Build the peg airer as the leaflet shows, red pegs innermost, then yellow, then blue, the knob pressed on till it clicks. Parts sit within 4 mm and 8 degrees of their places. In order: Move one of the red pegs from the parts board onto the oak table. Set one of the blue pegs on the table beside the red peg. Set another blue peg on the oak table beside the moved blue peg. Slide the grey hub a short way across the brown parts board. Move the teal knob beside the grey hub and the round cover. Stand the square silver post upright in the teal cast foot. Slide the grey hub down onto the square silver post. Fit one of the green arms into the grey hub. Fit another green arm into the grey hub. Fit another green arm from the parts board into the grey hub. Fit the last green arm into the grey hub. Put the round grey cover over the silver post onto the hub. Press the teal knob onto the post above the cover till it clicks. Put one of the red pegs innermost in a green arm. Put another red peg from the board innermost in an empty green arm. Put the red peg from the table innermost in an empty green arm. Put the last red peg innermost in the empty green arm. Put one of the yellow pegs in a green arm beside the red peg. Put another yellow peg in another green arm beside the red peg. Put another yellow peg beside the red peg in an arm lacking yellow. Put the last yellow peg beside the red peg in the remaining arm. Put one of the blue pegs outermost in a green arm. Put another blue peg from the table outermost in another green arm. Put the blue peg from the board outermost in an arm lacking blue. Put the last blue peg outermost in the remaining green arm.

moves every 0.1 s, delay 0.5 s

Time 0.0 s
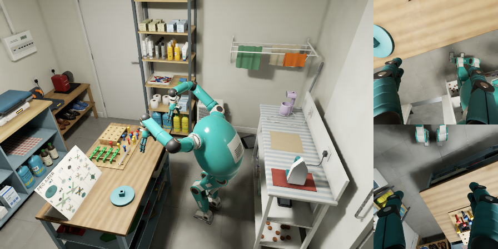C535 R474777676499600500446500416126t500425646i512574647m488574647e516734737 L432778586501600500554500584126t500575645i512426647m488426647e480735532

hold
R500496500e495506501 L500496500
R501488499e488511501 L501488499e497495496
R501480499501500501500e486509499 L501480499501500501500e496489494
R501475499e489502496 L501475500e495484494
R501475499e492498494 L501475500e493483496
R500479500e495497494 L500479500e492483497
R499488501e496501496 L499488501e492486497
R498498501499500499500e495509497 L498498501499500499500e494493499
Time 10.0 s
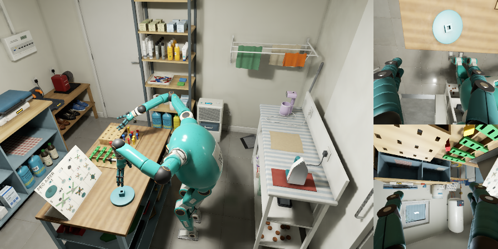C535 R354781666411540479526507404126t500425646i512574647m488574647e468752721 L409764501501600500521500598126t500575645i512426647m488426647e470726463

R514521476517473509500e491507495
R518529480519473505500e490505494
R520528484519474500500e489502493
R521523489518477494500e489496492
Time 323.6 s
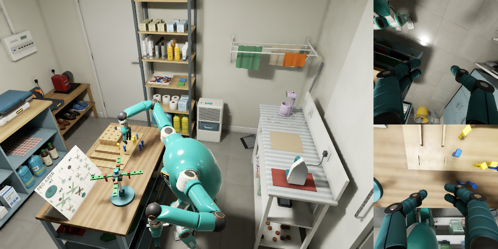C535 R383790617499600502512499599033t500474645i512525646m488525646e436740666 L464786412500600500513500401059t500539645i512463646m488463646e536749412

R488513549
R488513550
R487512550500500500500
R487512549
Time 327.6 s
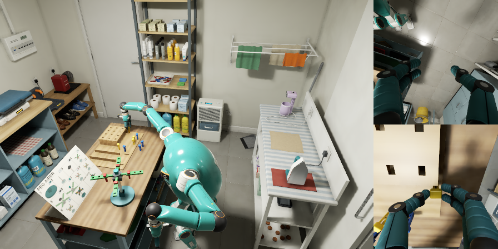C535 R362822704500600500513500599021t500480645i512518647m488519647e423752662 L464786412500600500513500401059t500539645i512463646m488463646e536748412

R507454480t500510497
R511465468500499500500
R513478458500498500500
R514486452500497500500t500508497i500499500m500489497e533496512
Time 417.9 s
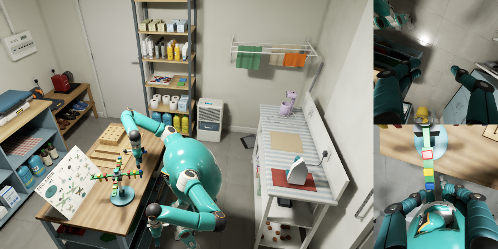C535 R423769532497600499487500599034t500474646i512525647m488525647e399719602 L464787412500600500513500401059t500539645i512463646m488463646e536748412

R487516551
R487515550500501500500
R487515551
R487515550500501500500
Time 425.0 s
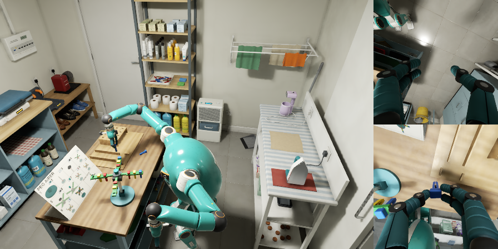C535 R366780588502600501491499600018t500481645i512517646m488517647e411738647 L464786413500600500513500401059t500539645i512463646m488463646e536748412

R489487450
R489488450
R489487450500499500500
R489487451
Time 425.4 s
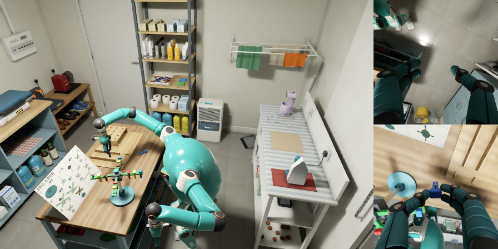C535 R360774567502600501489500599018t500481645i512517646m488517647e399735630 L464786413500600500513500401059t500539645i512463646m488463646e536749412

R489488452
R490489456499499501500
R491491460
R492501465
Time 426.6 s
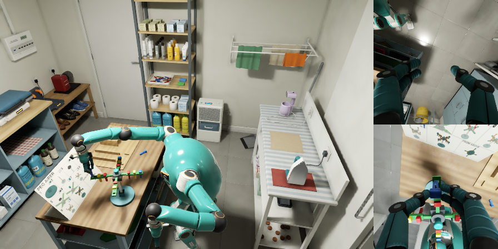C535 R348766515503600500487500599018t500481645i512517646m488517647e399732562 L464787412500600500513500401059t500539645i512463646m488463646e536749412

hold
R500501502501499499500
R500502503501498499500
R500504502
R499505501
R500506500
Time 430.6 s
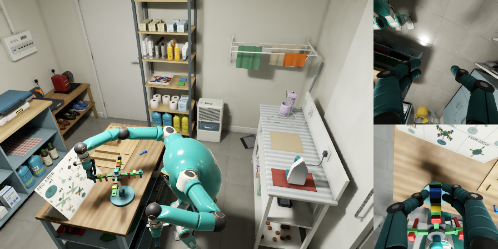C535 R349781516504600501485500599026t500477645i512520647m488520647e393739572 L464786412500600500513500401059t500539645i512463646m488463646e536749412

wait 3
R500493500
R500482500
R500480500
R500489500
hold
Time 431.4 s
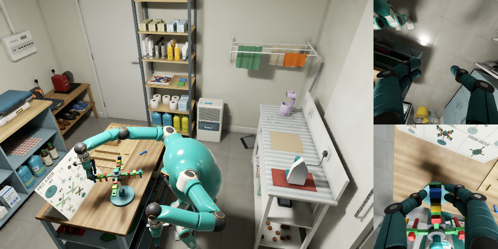C535 R349781516504600501485500599034t500474645i512525647m488525647e393739572 L464786412500600500513500401059t500539645i512463646m488463646e536749412

hold
hold
hold
R500487500t500505500i500495500m500494500
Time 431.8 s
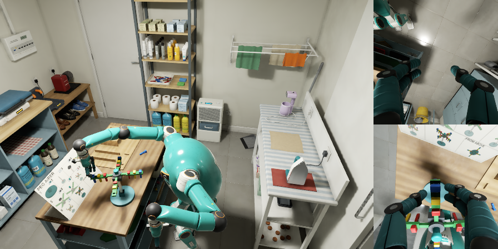C535 R349774516504600501485500599034t500474645i512525647m488525647e395736569 L464786412500600500513500401059t500539645i512463646m488463646e536749412

R500474500
R500467499t500505500i500495500
R501474500t500503499m500497499
R501483502t500506498i500495498m500495498
R501489504t500501500i500499500m500500499
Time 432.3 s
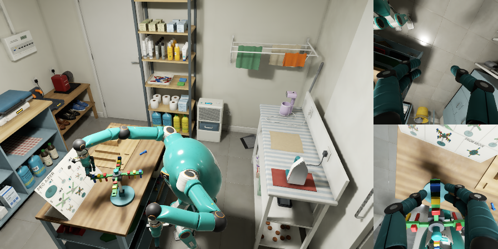C535 R349774516504600501485500599034t500474645i512525647m488525647e395736569 L464786412500600500513500401059t500539645i512463646m488463646e536749412

R501491504m500501500
R502491503500499500500m500502501
R502492503
R502492503
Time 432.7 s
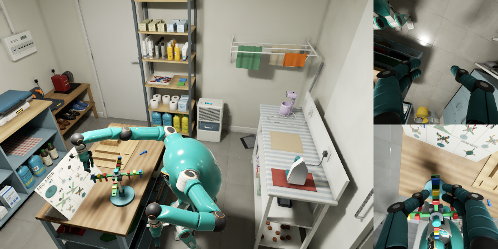C535 R349763516504600501485500599023t500479645i512520647m488519647e401731559 L464786412500600500513500401059t500539645i512463646m488463646e536749412

R502491504
R503492504
R503493503500499499500e502495500
R502492504500499500500e504495498
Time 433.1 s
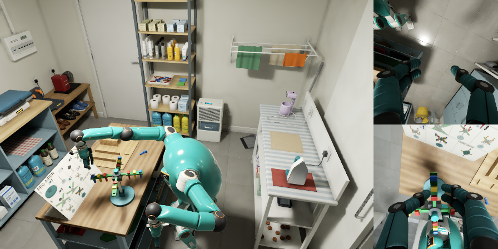C535 R349759518504600501485500599021t500481645i512519647m488518646e404730557 L464786413500600500513500401059t500539645i512463646m488463646e536749412

R501495506e501482517 Le500500500
R502502512500499500500
R505504519500500499500
R508506523499500498500
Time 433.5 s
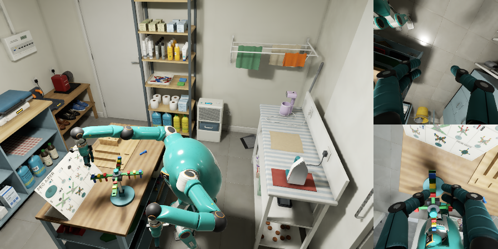C535 R351755519504600501484500599021t500481645i512519647m488519646e404728558 L464786412500600500513500401059t500539645i512463646m488463646e536749412

R508506518499499499500
R506504512500498500500
R507505514500498500500
R512510526500497500500
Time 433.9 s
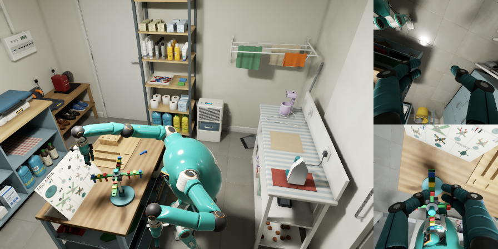C535 R351753520502600502481499598021t500481645i512519647m488519646e404723562 L464787412500600500513500401059t500539645i512463646m488463646e536748412

R517516538499495500500
R520520545499495500500
R522520545500494500500
R522520545500494500500
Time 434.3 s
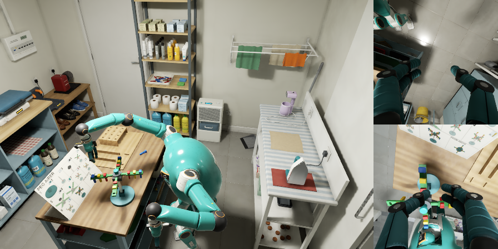C535 R354755528503600501480499598021t500481645i512519647m488519646e403715579 L464786413500600500513500401059t500539645i512463646m488463646e536748412

R522520545500494500500
R522521546500495499500
R522521546500494499500
R522521546500494500500
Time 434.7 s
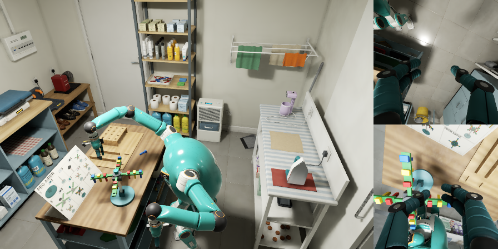C535 R361761543503600501474500597021t500481645i512519647m488519646e404712601 L464786413500600500513500401059t500539645i512463646m488463646e536748412

R522520545500494500500
R521520545500495499500
R521520545500495499500
R522521546500494500500
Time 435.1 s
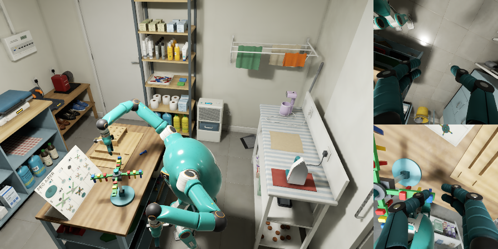C535 R371770562502600501466500594021t500481645i512519647m488519646e409715625 L464786412500600500513500401059t500539645i512463646m488463646e536748412

R522521546500494500500
R521521545500494500500
R521521545500494500500
R521520545500495500500
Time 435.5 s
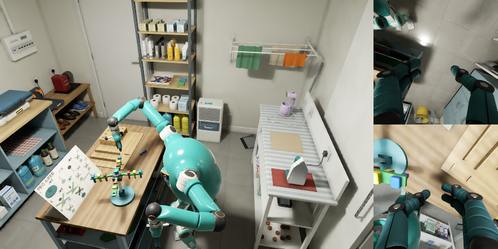C535 R380779582501600500458500591021t500481645i512519647m488519646e417723646 L464786412500600500513500401059t500539645i512463646m488463646e536748412

R521520545501495500500
R521524544501495500500
R519529540500495500500
R515538530500496500500e536525508
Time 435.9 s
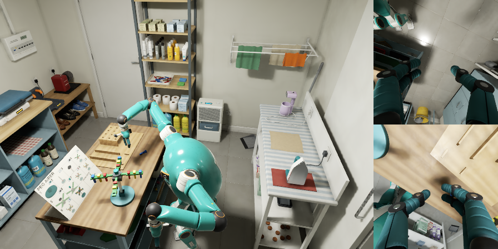C535 R390789601501600500451501587021t500481645i512519647m488519646e431736663 L464786412500600500513500401059t500539645i512463646m488463646e536748412

R510546520500497500500
R504548509e511498500
R502546504e502486499
R501529500
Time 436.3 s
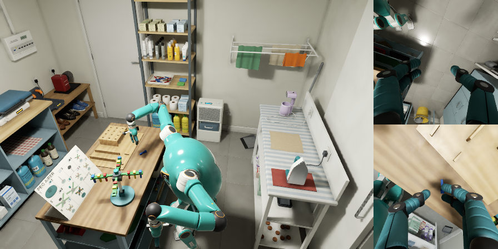C535 R399798621500600500444500583021t500481645i512519647m488519646e451751673 L464786412500600500513500401059t500539645i512463646m488463646e536748412

R500511500
hold
hold
hold
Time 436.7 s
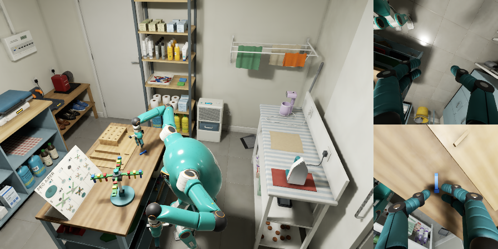C535 R404817630500600500440501580021t500481645i512519647m488519646e463756676 L464786413500600500513500401059t500539645i512463646m488463646e536748412

hold
hold
R501512500500502500500e497494499
R502523501500503500500e494489498
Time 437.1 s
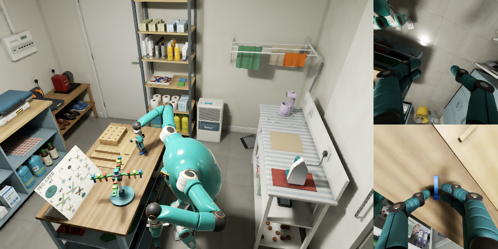C535 R404825630500600500440500580021t500481645i512519647m488519646e462754675 L464786412500600500513500401059t500539645i512463646m488463646e536748412

R502524501
R501518501500501500500
R500514500
R500510500
R500506500
hold
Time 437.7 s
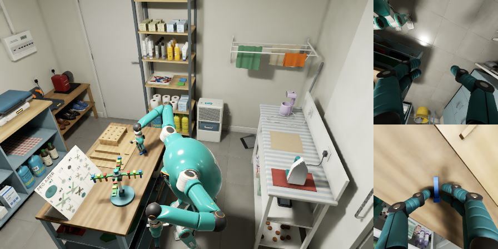C535 R404829630500600500442500582021t500481645i512519647m488519646e461751675 L464786412500600500513500401059t500539645i512463646m488463646e536748412

hold
hold
hold
Rt500504500i500495500m500495500
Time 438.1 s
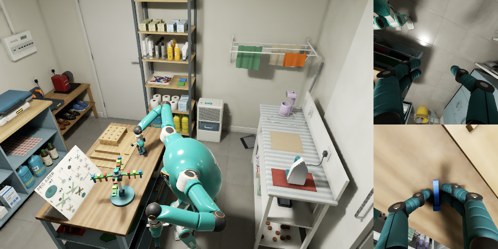C535 R404836630500600500443500582021t500481645i512519647m488519646e458750674 L464786412500600500513500401059t500539645i512463646m488463646e536748412

hold
R500501500t500504500i500495500m500495500
Rt500504500i500495500m500495500
Rt500504500i500495500m500495500
Rt500504500i500495500m500495500
Rt500502500i500495500m500495500
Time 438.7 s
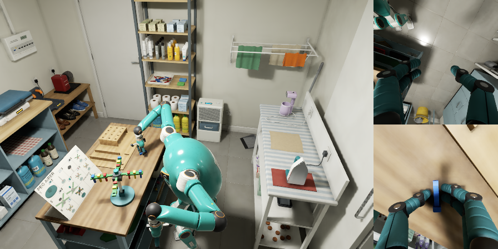C535 R404836630500600500443500582018t500482645i512517647m488517647e458750674 L464786412500600500513500401059t500539645i512463646m488463646e536748412

Ri500498499m500498499
R500500500t500505498i500496498m500496498
Rt500509496i500494497m500494497
Rt500510495i500493497m500493497
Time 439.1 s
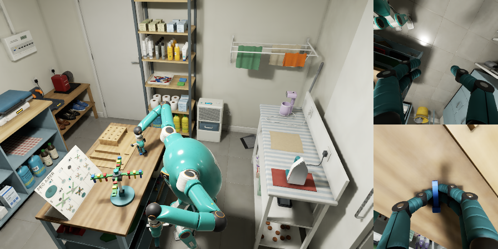C535 R404837630500600500443500582008t500487645i512512647m488511647e457749674 L464786412500600500513500401059t500539645i512463646m488463646e536748412

Rt500510496i500493497m500493497
hold
Rm500492497
hold
hold
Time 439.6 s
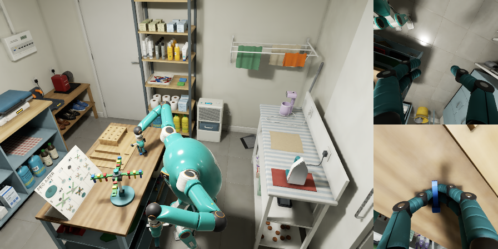C535 R404837630500600500443500582006t500487645i512510647m488510647e457749674 L464786412500600500513500401059t500539645i512463646m488463646e536748412

hold
hold
R500499500
R500496500
R500493500
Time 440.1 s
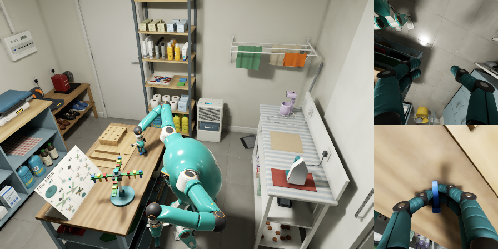C535 R404837630500600500443500582005t500488645i512510647m488510647e457749674 L464786412500600500513500401059t500539645i512463646m488463646e536748412

R500490500
R500484500
R500478500
R500480499
R500490499
hold
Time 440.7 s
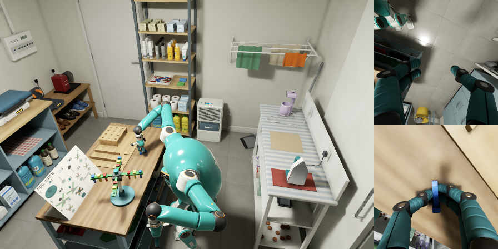C535 R404834630500600500443500582005t500488645i512510647m488510647e458750674 L464786412500600500513500401059t500539645i512463646m488463646e536748412

hold
hold
hold
R497487497500503499500 L488494519499510504500t500492500i500508500m500508500
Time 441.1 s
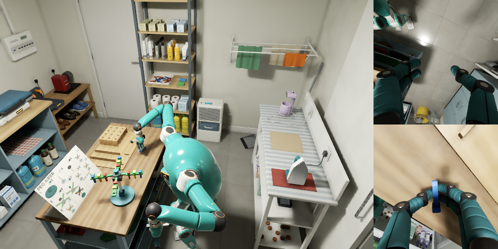C535 R404827630500600500443500582005t500488645i512510647m488510647e462750675 L464786412500600500513500401059t500539645i512463646m488463646e536748412

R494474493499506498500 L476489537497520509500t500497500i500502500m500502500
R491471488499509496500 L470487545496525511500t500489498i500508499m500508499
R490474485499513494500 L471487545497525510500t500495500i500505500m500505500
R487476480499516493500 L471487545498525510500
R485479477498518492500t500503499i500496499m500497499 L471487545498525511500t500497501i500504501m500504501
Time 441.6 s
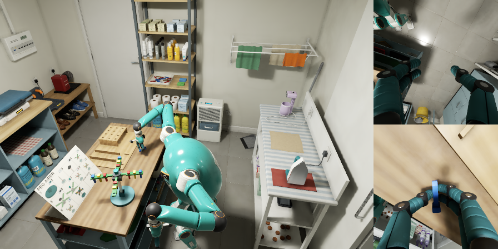C535 R404826630501600500443500582005t500488645i512510647m488510647e461750675 L464786413499600500511500401059t500539645i512463646m488463646e536748412

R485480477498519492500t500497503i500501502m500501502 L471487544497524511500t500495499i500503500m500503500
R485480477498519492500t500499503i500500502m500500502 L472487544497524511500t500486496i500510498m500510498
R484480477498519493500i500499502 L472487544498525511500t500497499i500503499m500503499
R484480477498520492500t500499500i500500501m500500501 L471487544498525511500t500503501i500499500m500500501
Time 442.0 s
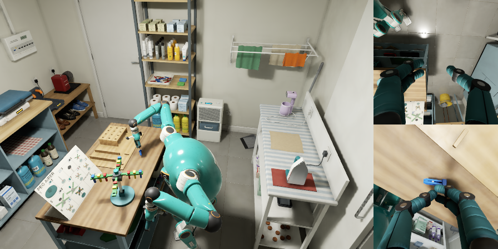C535 R401814625507600498458505590000t500495642i512505644m488505644e455748674 L452781432484599498476494403043t500530645i512470646m488470646e529745409

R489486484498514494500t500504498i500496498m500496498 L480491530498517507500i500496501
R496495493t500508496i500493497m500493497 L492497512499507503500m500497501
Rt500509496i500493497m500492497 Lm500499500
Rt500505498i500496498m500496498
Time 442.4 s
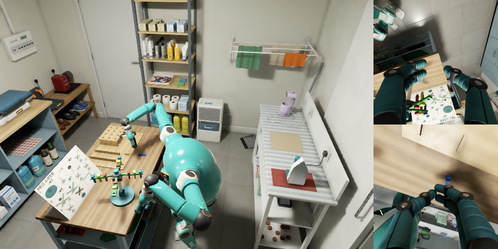C535 R394805614517598491485512598000t500493645i512505646m488505646e442743669 L439775451468595502445483418028t500522643i512476646m488476646e517739407

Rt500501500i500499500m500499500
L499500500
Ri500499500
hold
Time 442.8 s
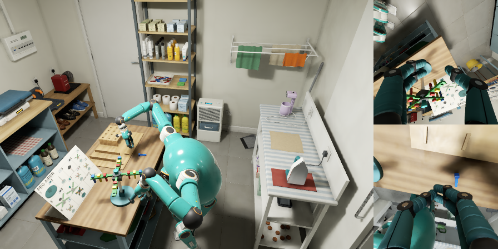C535 R391800609522597486502514599000t500495644i512503646m488503646e434741666 L432772462461592507431476431036t500527645i512474646m488474647e508734407

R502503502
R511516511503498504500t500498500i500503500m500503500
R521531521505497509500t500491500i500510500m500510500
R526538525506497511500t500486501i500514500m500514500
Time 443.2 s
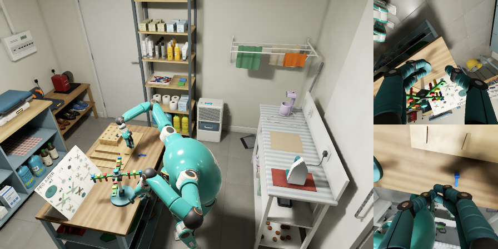C535 R391800609522597486502514599000t500495645i512504646m488504646e435741666 L432772462461592507431476431036t500527645i512474646m488474647e508735407

R527539526506496510500i500513501m500513501
R525537525506496510500e539510511
R523533522505497509500t500497500i500504500m500504500
R514520513503498506500
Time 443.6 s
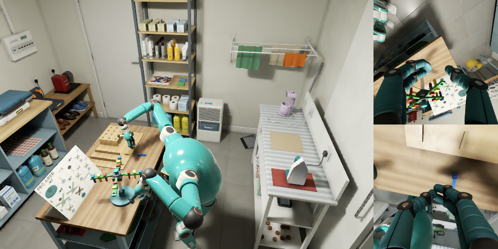C535 R394805612518598489499511599000t500494645i512505646m488505646e437742667 L432772461461592507431476431036t500527645i512474646m488474647e508734407

hold
hold
hold
R500500500
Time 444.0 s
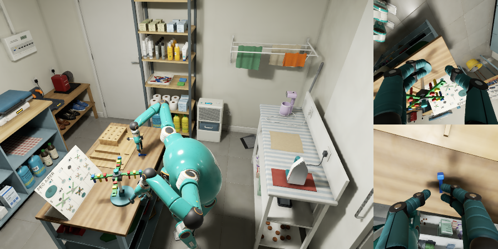C535 R404822623503600498493502600020t500481646i512518647m488518647e454746673 L433772462461592507431476431036t500527645i512474646m488474647e508735407

hold
hold
R501512500
R502522501
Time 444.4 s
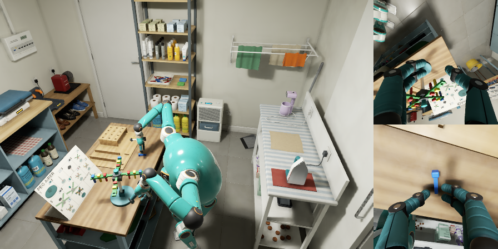C535 R407825625500600500492500600022t500480646i512519646m488519646e460747674 L432772461461592507431476431036t500527645i512474646m488474647e508735407

R502522501
R501518500500501500500
R500514500
R500510500
R501506500
hold
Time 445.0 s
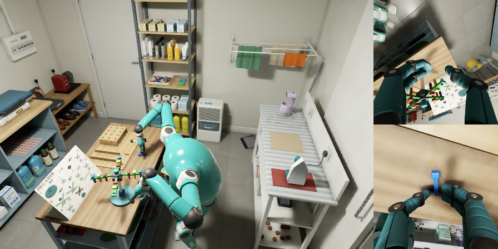C535 R407830625500600500492500600022t500480646i512519646m488519646e458746674 L433772462461592507431476431036t500527645i512474646m488474647e508735407

hold
hold
hold
Rt500505500i500495500m500496500
